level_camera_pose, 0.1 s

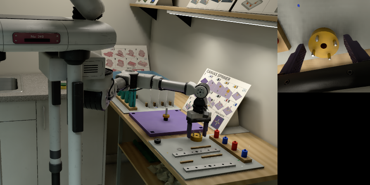R 322 609 1483, 0 100 -1, -93 0 -37, 76. Base. Camera 644, 2 27 96, 100 -6 0
R580652621500600499407500463076 B500500500

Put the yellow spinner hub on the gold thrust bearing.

R580653621500600500407500463036
